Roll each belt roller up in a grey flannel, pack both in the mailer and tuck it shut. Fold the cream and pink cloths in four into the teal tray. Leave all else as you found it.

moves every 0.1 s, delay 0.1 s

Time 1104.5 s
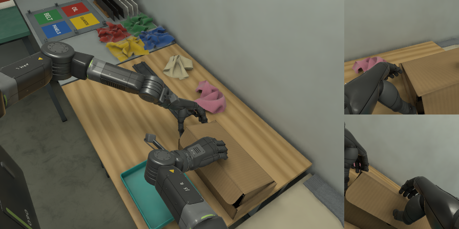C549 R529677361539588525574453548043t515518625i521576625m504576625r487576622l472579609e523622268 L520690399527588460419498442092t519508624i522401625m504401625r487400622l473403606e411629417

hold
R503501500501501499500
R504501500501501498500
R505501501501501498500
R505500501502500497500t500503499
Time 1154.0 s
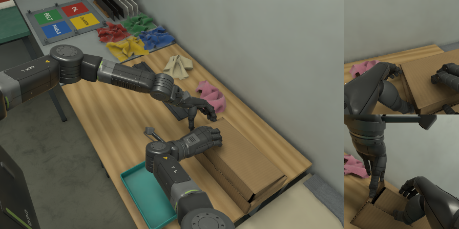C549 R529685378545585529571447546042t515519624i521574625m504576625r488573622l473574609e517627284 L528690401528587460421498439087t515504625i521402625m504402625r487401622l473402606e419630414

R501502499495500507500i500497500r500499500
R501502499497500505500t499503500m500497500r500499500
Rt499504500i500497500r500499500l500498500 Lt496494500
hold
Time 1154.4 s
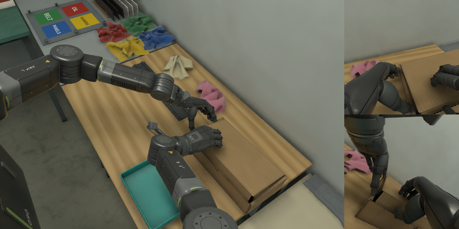C549 R529685378538589524575455549038t515521624i521572625m504575625r488572622l473572609e517626283 L529690401528587460421498439087t515504625i521401626m504402625r487401622l473402606e419630414

Rt500502500i500499500 Li500501499
Rt500501500
R500501499t499500500i500501500m500499500
Lt497492501
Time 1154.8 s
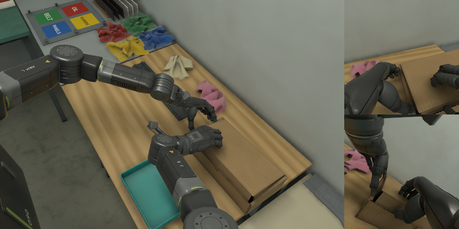C549 R529685378538589524575455549038t515520624i521572625m504575625r488571622l473571609e517625283 L529690401528587460421498439088t515505624i521402625m504402625r487401622l473402606e419630414

hold
Rt501500500
Lt496491502
Li500500501
Lt496490502
hold
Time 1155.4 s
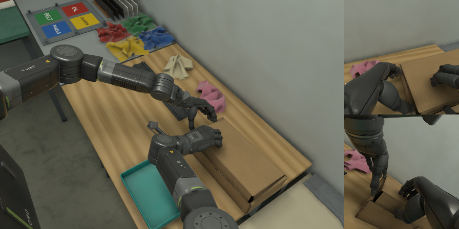C549 R529685378538589524575455549039t515520624i521573625m504575625r488571622l473571609e517626283 L529690401528587460421497439087t515504625i521402625m504402625r487401622l473402606e419630414

Lt496491501
hold
Lt496492500
hold
hold
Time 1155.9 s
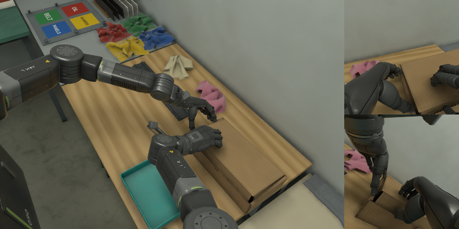C549 R529685378538589524575455549039t515520624i521573625m504575625r488571622l473571609e517626283 L528690401528587460421497439087t515504625i521402626m504402625r487401622l473402606e419630414

Lt496492501
hold
Li500500499
hold
Rt500499500 Lt496493500
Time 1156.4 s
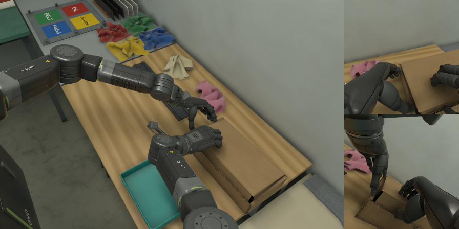C549 R529685378538589524575455549039t515520624i521573625m504575625r488571622l473571609e517626283 L529690401528587460421497439087t515504625i521402625m504402625r487401622l473402606e419630414

hold
Li500500501
hold
Lt497492501
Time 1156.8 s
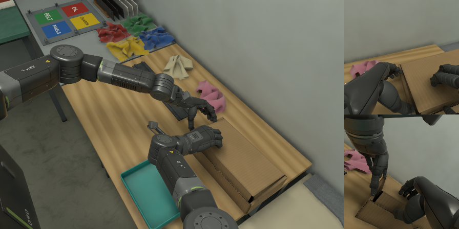C549 R529685378538589524575455549040t515519624i521573625m504575625r488571622l473571609e517626283 L528690401528587460421498439087t515504624i521402626m504402625r487401622l473402606e419630414

Ri500501500r500504500l500506500
Ri500502500 Lt497491502
hold
Rm501499500 Lt497490502
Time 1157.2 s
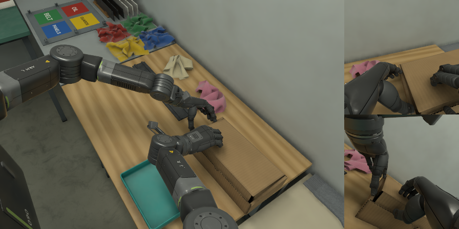C549 R529685378538590524575455549041t515519624i521575625m504575625r488575622l473576609e517626283 L528690401528587460421498439087t515504625i521402626m504402625r487401622l473402606e419630414

hold
Rl500501500 Li500499499
R500501499499500503500
R499501499497500505500 Lt497491501
R499501498496500506500
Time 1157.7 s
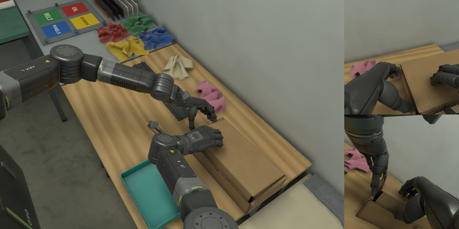C549 R529685378535591522576459550041t515519624i521575625m504576625r488575622l473577609e517625283 L528690401528587460421497439087t515504625i521401625m504402625r487401622l473402606e419630414

R498502498496500507500r500501500l500501500
R498502497495500508500 Lt497492500
R498502497495499508500t500499500i500501500m500498499e501494501
R498501497496499507500
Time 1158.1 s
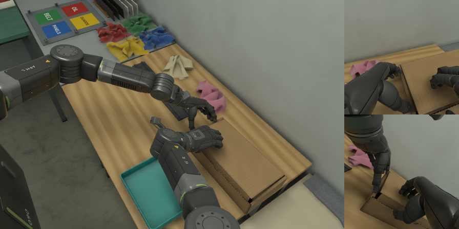C549 R528686377525595516580470552042t515519624i521575625m504577626r488576622l473578609e517623283 L529690401528587460421497439088t516504624i521401625m504402625r487401622l473402606e419630414

R498502498497500506500 Li500501501
R499504498497500505500 Lt497492501
R499504498498500504500m499497499
R499504498499500503500 Lt497491501
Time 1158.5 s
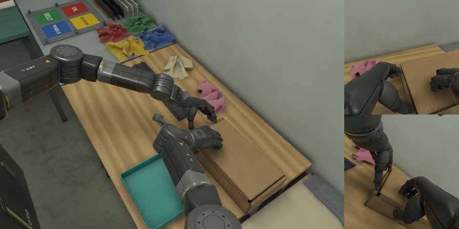C549 R527688377519597512581478554043t515518624i521576625m504577625r488576622l473578609e517623284 L528690401528587460421498439088t516504624i521402626m504402625r487401622l473402606e419630414

R499505497499500502500m500496500
R500507497499500502500m500496500 Lt497490502
R500507498499500502500i500499500m500497500
R500506498m500498500 Lt497489502
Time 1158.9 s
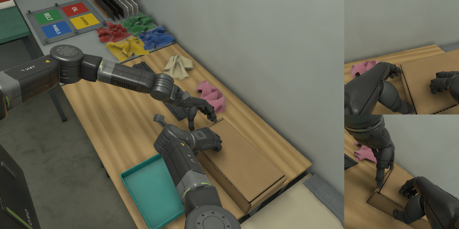C549 R526690376516598511582481554043t515518624i521576625m504575625r488576622l473578609e517624283 L529690401528587460421498439087t516504625i521402626m504402625r487401622l473402606e419630414

R500505499
R500506498
R500506499
R500506499499500501500 Li499501500
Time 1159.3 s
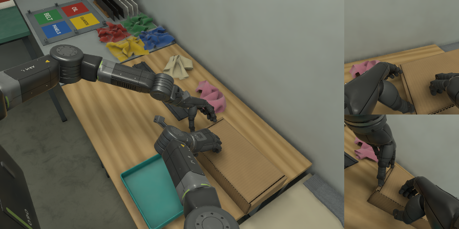C549 R526691376516598511582480554042t515518624i521575625m504575625r488576622l473578609e517625284 L528690401528587460421497439086t516503625i521402626m504402625r487401622l473402606e419630414

R501500499500500500500m501499501 Lt497491501
Ri500501501 Li500500499
R501500499500500501500 Lt496492500i500499500
hold
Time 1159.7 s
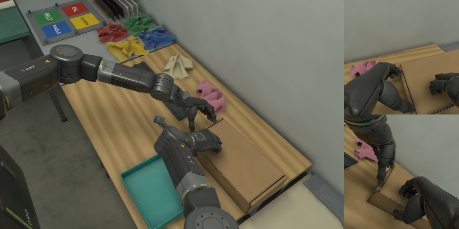C549 R527691376516598511582480554042t515518624i521576626m504575625r488576622l473578609e517625283 L528690401528587460421497439087t516504625i521402625m504402625r487401622l473402606e419630414

Ri500499500 Lt496492500
hold
Lt497492501
hold
Rm500500501 Lt497491501i501500499
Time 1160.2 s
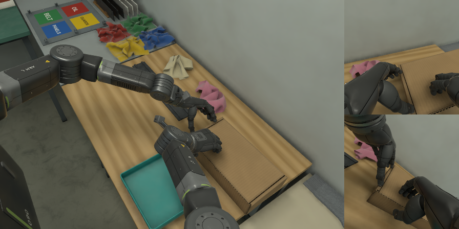C549 R527691376516598511582481554042t515518624i521575626m504575625r488576622l473578609e517625283 L528690401528587460421498439087t515504624i521402626m504402625r487401622l473402606e419630414

hold
Rm499500501 Lt497490501
hold
Lt497490502
Li499500501
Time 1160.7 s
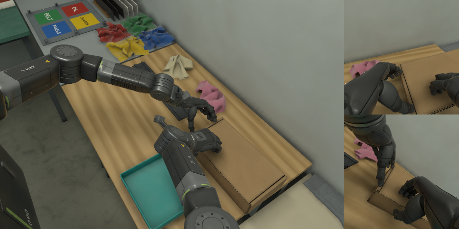C549 R526691376516598511582481554042t515518624i521575626m504575626r488576622l473578609e517625283 L528690401528587460421497439087t516504624i522402625m504402625r487401622l473402606e419630414

hold
hold
Rm501501500
hold
Lt497491501
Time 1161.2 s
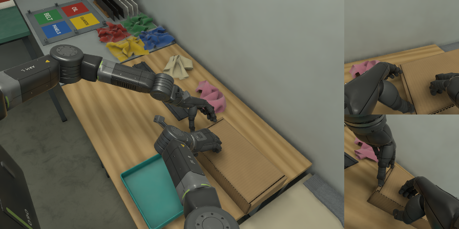C549 R526691376516598511582481554042t515518624i521575626m504575625r488576622l473578609e517625283 L528690401528587460421497439087t516503625i521401626m504402625r487401622l473402606e419630414

hold
Li500501499
Ri500500499 Lt497492500
hold
hold
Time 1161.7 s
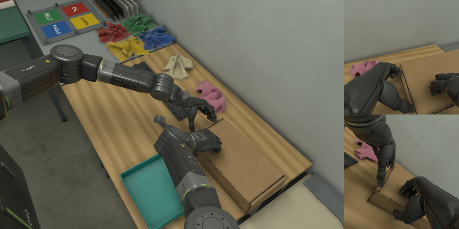C549 R526691376516598511582481554042t515518624i521575625m504575625r488576622l473578609e517625283 L528690401528587460421497439087t516504624i521402625m504402625r487401622l473402606e419630414

Lt497492501i500499501
hold
hold
hold
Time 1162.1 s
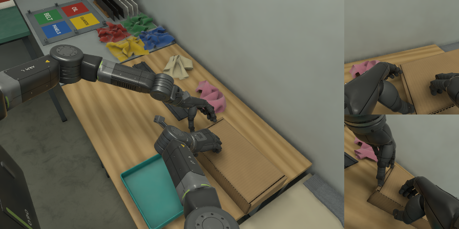C549 R526691376516598511582481554042t515518624i521575625m504575625r488576622l473578609e517625283 L528690401528587460421498439087t516504624i521402626m504402625r487401622l473402606e419630414

hold
Rm500501500
hold
Lt497491501
Li500499499
Rt500499500i500501501m500501501r500501500l500501500
R500497499499500500500t500498500i500502501m500503501r500502500l500502500 L500507498
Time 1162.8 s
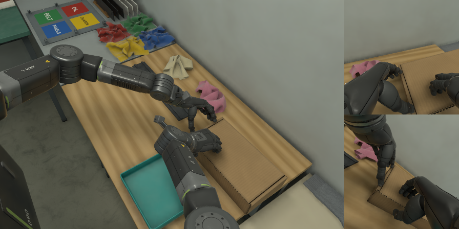C549 R526691376516598511582481554043t515518624i521575625m504576625r488576622l473578609e517625283 L528690401528587460421498439087t516504624i521402625m504402625r487401622l473402606e419630414

R500492498t500499500i500501500m500502501r500501500l500501500 L500505498
R502487498t500497500i500503500m500504500r500503500l500503500 L500503498t497490501
R502485497t500499500i500501500m500499500r499500500l500501500 L500501498i500501500
R504486494501500501500t500495500i500505500m500504500r500505500l500505500 L500500498
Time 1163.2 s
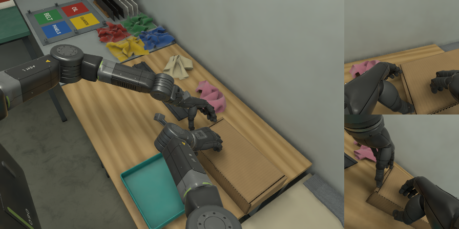C549 R527687376516598510582481554048t515516624i521578626m504579626r488579622l473581609e518623283 L528690401528587460421497439086t514503624i521401625m504402625r487401622l473402606e419630414

R508489491502500502500t500499500i500500499m500499500r500501500l500501500
R515491485503500504500t500495500i500505500m500505500r500506500l500505500 Lt499492501
R522492479504500506500t501500500i499500500m500501500r500500499l500502500e511495471
R529492474506500508500t500495500i500506501m500506500r500505500l500505500e512494464
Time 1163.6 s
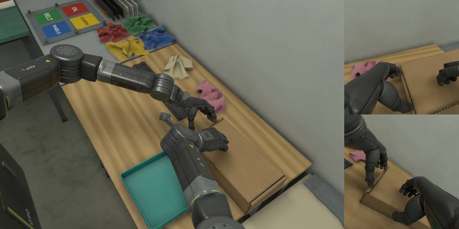C549 R532683370510599514583484553054t515512624i521582625m504582626r487583622l472585609e522621274 L528689401528587461421498439083t514500625i521402625m504402625r487401622l473402606e419630414

R531493472507499509500t500499500i500501500m500501500r500501500l500501500e511495459 Lt500494501
R533495470507500509500t500494500i500505500m500505500r500505500l500503500e508499459
R532497471507500509500t500498500i500500499m500501500r500501500l500501500e505500461 Lt501495501
R531498472507500508500t500494500i500506500m500506500r500506500l501502500e503500465 Lt501496501
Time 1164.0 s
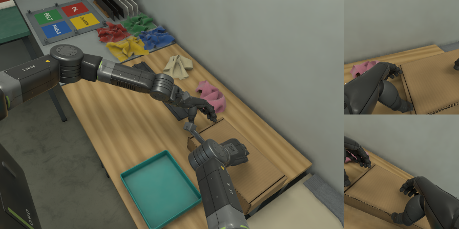C549 R545681359498597523585490552062t515508624i521585625m504586626r487586621l472589609e525619257 L528689401528588461421498439082t514499625i521402625m504402625r487401622l473402606e418630414

R529500473507499508500t500497500i500501500m500502500r500501500l500502499e502499469 L500502499
R529501474507499508500t500495500i500506500m500505500r500505500l500504498e501498474 Lt502498500
R531501473507499508500t500498500i500502500m500501500r500501500l500503499
R531502473507500508500t500494500i500506500m500506500r500506500l499506498 Lt502499500
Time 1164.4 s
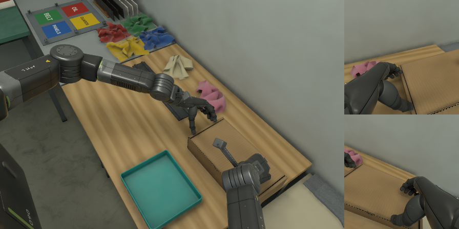C549 R558682349486594533585494553071t515504625i521590625m504590626r487590622l473589609e526619245 L529689401528588461421498439083t515500625i521402625m504402625r487401622l473402606e418630414

R529504473507500508500t500497500i500502500m500501500r500501500l499504499 Lt501500500
R527504476507500508500t500495500i500505500m500506500r500506500l499506498 Lt501500500
R525504478506500507500t500498500i500503500m500501500r500502500l500502499 Lt501501500
R522506481505499505500t500496500i500505500m500505500r500506500l500504498 L498502501500500498500
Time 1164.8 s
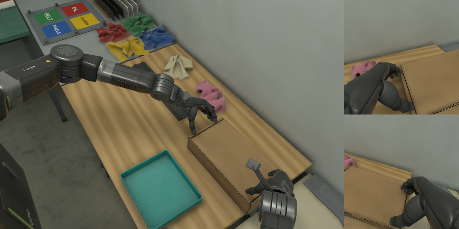C549 R569684339476588541585499552081t515499625i521595626m504594626r487595622l472595607e525621239 L529689401528588461421498439083t515500625i521402625m504402625r487401622l473402606e418630414

R519509484504499504500t500499500i500501500m500502500r500502500l500502499 L497504506499500497500t501501500
R516513487503500503500t500497500i500503500m500504500r500503500l500505498 L496506510498500496500t500501500
R511515491502500503500 L495508513497500496500
R506515495 L496510511t498500500
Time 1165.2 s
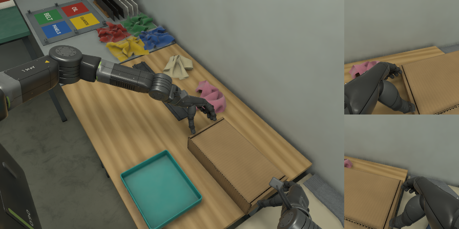C549 R576689333471584545585501553088t515496625i521598626m504598626r487598622l473598606e523628239 L528691404532585458421500439086t518503625i521402625m504402625r487401622l473402606e416631414

R501514500r500501500 L499511505t497500500
R498512502 L501510499t499502500
R496511503 L501512497500500499500
R496509503 L501511498
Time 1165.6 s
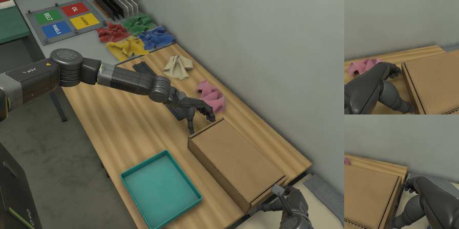C549 R577695334470584545585502553089t515495625i521599626m504598626r487599622l473599605e522632241 L528696405533584458420500439087t515504625i521402625m504402625r487401622l473402606e417634413

R496507503 L501510498
R498504502 L500506498
hold
R499499500
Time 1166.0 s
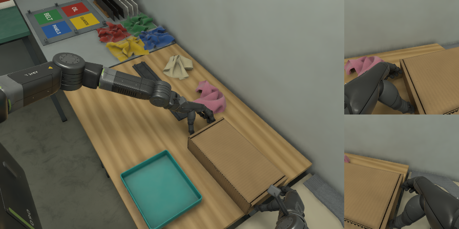C549 R576697335470584545585502553089t515495624i521599626m504598626r487599622l473599605e522633242 L529699405533584458421501439088t515505625i521402625m504402625r487401622l473402606e418636412

R498499500
hold
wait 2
R498499501 L499499501
L498499501
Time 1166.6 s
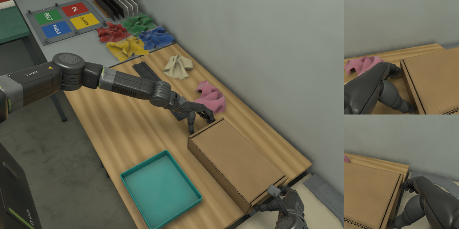C549 R576697335470584545585502553089t515495624i521599626m504598626r487599622l473599605e522633242 L529699405533584458421501439088t515505625i521402625m504402625r487401622l473402606e418636412

R498498501
hold
hold
Rt501501500
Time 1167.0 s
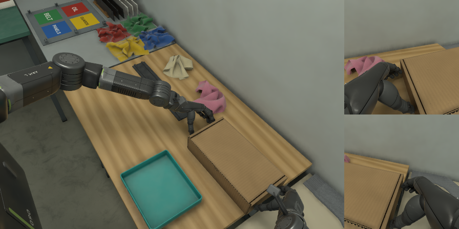C549 R576697335470584545585502553089t514495624i521599626m504598626r487599622l473599605e522633242 L529699405533584458421501439088t515505625i521402625m504402625r487401622l473402606e417636412

hold
hold
Rt502500500
hold
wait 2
